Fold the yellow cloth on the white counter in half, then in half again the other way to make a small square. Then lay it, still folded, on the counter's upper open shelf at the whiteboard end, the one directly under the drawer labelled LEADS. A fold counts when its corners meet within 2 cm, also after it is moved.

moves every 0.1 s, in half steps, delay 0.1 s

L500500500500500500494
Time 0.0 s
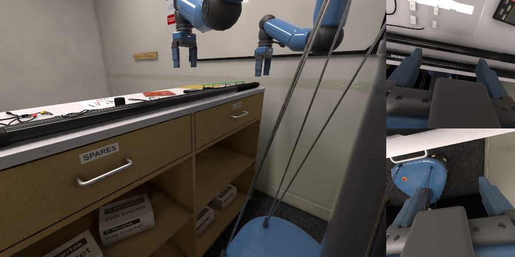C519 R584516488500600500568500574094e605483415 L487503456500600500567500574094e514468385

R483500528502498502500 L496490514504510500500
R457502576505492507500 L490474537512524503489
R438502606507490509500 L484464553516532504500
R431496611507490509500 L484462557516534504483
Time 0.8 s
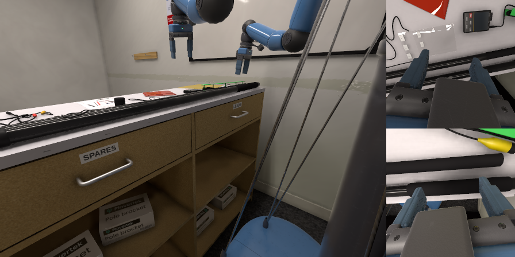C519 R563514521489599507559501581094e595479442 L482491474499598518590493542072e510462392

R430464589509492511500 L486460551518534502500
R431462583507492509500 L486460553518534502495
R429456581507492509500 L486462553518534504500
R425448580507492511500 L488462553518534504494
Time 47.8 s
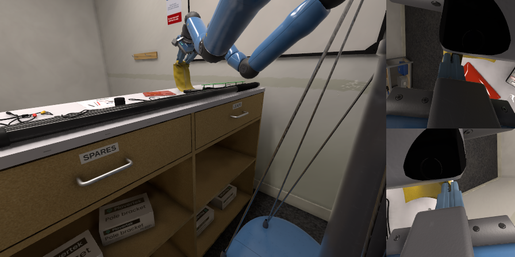C519 R484498533434573519443435551004e561505473 L474497522465574557556566449003e512486417

R473566529496502496500 L469568525497500494500
R482568520496502496500 L478570516501500492500
R495564508493502493500 L491564505502500484500
R504554496489502489500 L501556494501498476500
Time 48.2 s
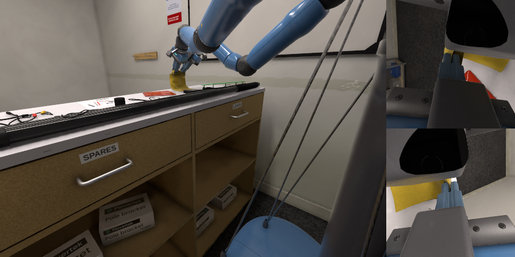C519 R478511539437576517441439554004e559503473 L467511528469577556559562448003e508479419

R511542491484502484500 L507540489499496470500
R515530488480502480500 L512532485498496466500
R520520486478502479500 L516522484498496464500
R520516484478502479500 L516518482498496464500
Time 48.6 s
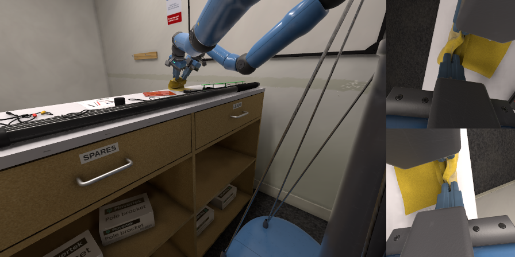C519 R479521537445583508436453561003e558500475 L469520526484582555571548449003e504479418

R522512482478502479500 L518514480498494464500
R520510480480502480500 L518512480498492464500
R522510480478502479500 L520510480498490466500
R520508482480502482500 L518508480498490468500
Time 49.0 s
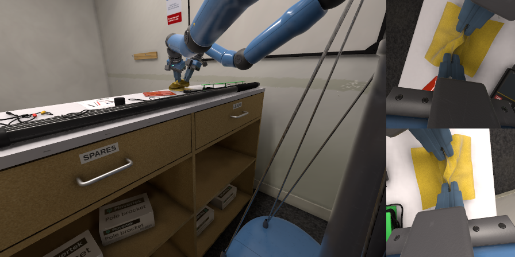C519 R484524534458591494432473568003e556495477 L473523522504584554583527452003e500480417

R513504489487502489500 L511506487498494478500
L505502494
R502500498500500498500
hold
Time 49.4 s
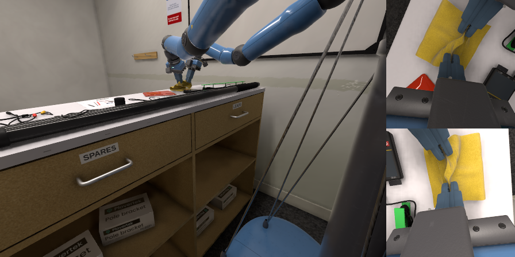C519 R486525531466593485431486571003e554491479 L475524520515583554588514455003e498482415

hold
R506504501495500493500 L502504500501490492500
R512510501491502487500 L504510500502480484500
R516512504490502483500 L504512500502476480500
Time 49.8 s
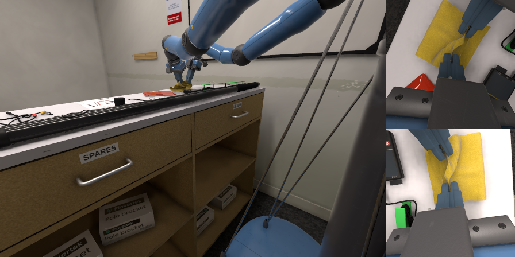C519 R487526531468593484430489571003e554490480 L476525520515583554590511458003e498482415

R516512502492502483500 L504508502502476480500
R512506501495502489500 L500504500501486488500
L498500498500494496500
hold
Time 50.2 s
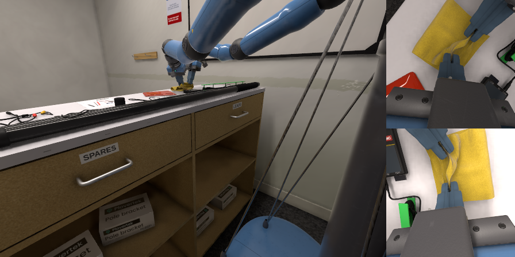C519 R489528531477595478431500572003e552484482 L477527520517580557596500471003e499485413

hold
R502490502500498498500 L494486499
R502482504498498496500 L494478499
R502478504497500494500 L496474498500496500500
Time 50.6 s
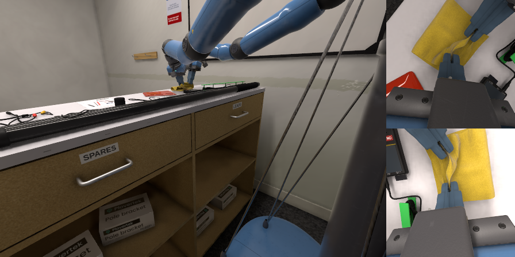C519 R489527531477595478431500572003e552483482 L477527520517580557596499472003e499485413

R504478500495500493500 L499476494
R508482497493500491500 L503478492498498496500
R513486493489500487500 L507484489497498492500
R511492495 L503490492499498494500
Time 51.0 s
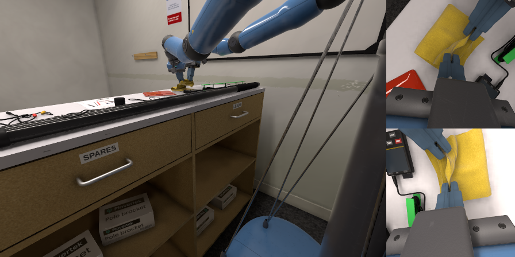C519 R489523531481595473431507572003e550475485 L478522520518580557596498473003e499486413

R506498499498500496500 L498496496
hold
hold
hold
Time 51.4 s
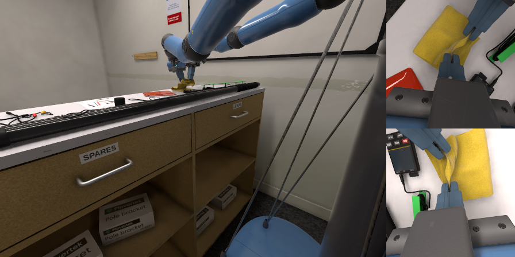C519 R490522530485594470431512572003e549471486 L479521519520580557596495473003e499486413

R504514500 L496510498
R504528500 L496524498
R502532504502500500500 L494530499
R497528508504500502500 L490526503500498502500
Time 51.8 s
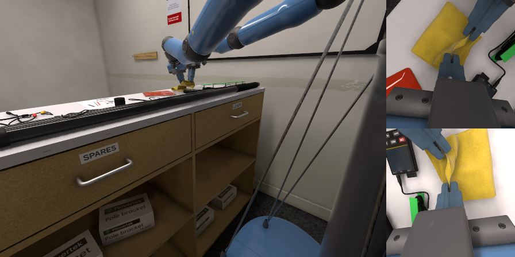C519 R490526530485594470431512572003e549472485 L479525519520580557596495473003e499487413

R491522513508500505500 L483518510501498506500
R486516519511500507500 L478512516503500508500
R481512522513500509500 L474508517505500513500
R479512522513500511500 L474506519504498517500
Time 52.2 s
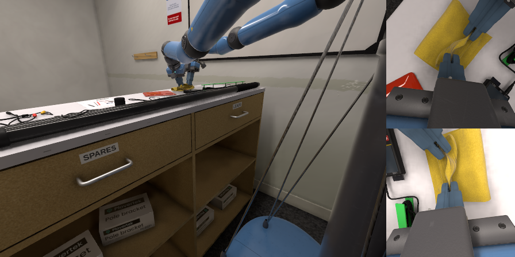C519 R487530533480595475431505572003e549472485 L476529522517580558596499473003e498484414

R484512520511500509500 L476508517504498517500
R488516517510500505500 L481512512502498514500
R495518510506500503500 L487514507
R502518504 L494516501
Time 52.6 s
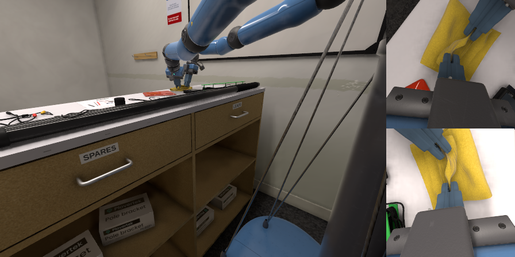C519 R483532536474595481431496572003e549471485 L472532525509580560596509474003e498479416

R504516502 L496510498500500500500
hold
hold
hold
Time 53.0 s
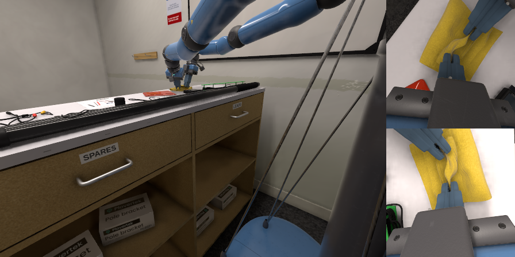C519 R483533536473595482431495572003e549471485 L472533525509579560596510474003e498478416

R515514494498500496500 L503508494498498498500
R526514485497500494500 L509508487497498494500
R530514479495500493500 L514508483495500491500
R528504481 L512502483497502494500
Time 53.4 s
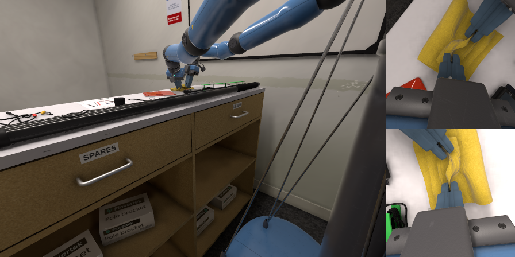C519 R486534534475595480431497572003e550478484 L474533523511579560596506474003e499482415

R513490487504498504500 L506486485498512504500
R497472494511498513500 L497470488496524516500
R490460499514498518500 L495458491497526524500
R490456499518496520500 L494452495499522528500
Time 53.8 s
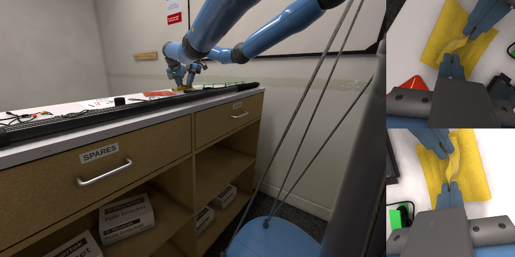C519 R487530532469594484431490572003e554489480 L475529521514581557592511462003e499484414

R494454501522496521500 L498454498498516532500
R498452502524498521500 L500452500498512536500
R502452502524498521500 L500452498498510538500
R504450500524496521500 L502450498498508538500
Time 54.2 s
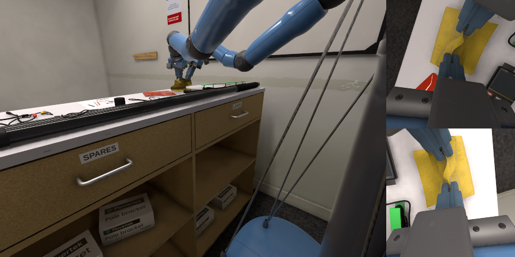C519 R486520532455589498433468567003e557498476 L475519521500584555581532451003e502485415

R507444495522498519500 L507446493498506536500
R511438491522498519500 L509442489498504536500
R511440493522498519500 L507442489498502538500
R504452498520498516500 L502452496498502536500
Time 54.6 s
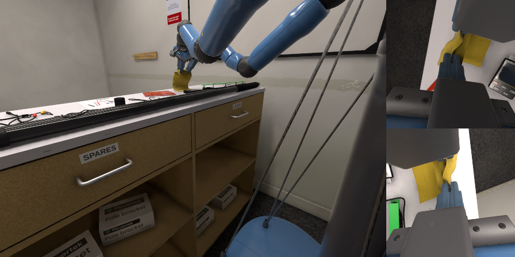C519 R487508531443581511438448558003e561504473 L477507519479581555567552448003e508488415

R486492517515500512500 L484492514499502524500
R466534534 L462534530501500510500
R457556542 L454556537
R459558540 L456560537502500496500
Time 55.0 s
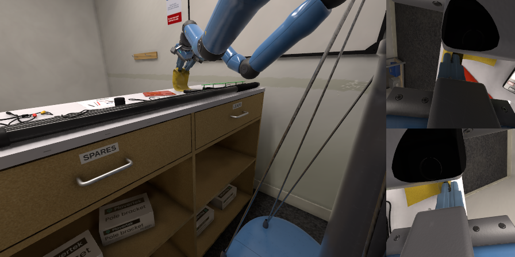C519 R483508535437576516441440554003e562506471 L473508523468577555558561447003e511486417

R475556525496502496500 L469558525504500484500
R491552509487502489500 L487552509503498474500
R504542496482502484500 L501540494502496468500
R511530491480502480500 L509530487500496464500
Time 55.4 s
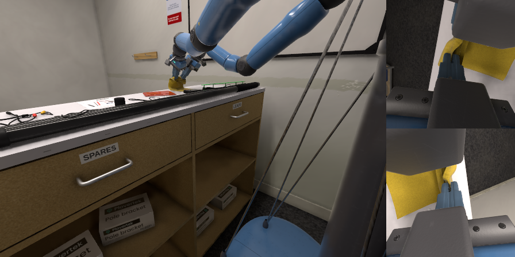C519 R478520539441580511438447558003e559503473 L467519528478580556566554448003e505478419

R515522488478502479500 L512524485500494462500
R515518488478502479500 L512520485500494462500
R516514486478504481500 L512516485502492460500
R516510486480504482500 L512512485504490464500
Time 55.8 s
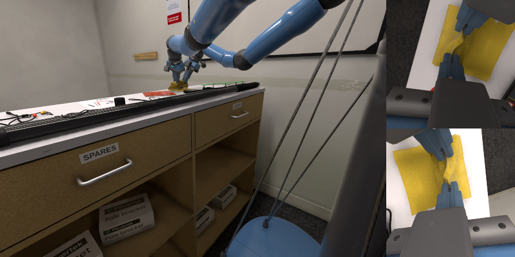C519 R481525536454589498433466566003e556496477 L470524525499583556580534451003e501477418

R511506491487502489500 L509506489502494478500
L504500496501498490500
hold
L500500500
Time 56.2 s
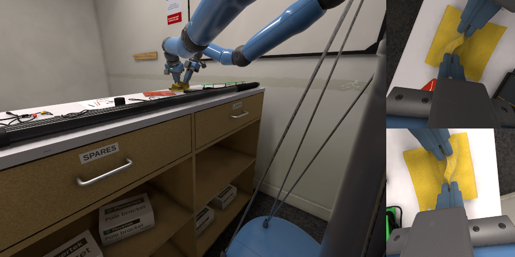C519 R482527535459591492432476569003e555492479 L472526524508581557586523455003e498479416

hold
hold
R506504501495500491500 L502502498503488494500
R512508501490502483500 L506506499503476488500
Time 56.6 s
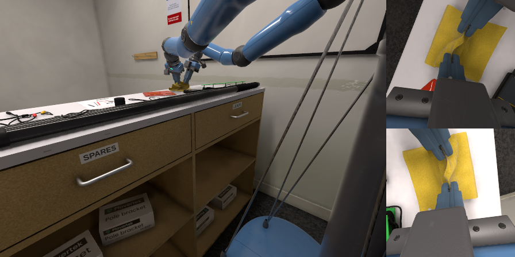C519 R483527535460591491432477569003e555492479 L471526524508581558587523456003e498478416

R514508502486502480500 L508510499502474484500
R514512504488502481500 L506510499502476484500
R510516503492502485500 L502512498502484486500
R506516501493502489500 L498516498499492488500
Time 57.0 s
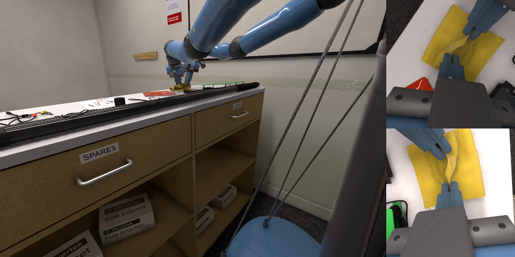C519 R485529535472594483431493572003e551482483 L474528524507580560595513472003e500484414

R504510500 L496510498
R504504502
hold
hold
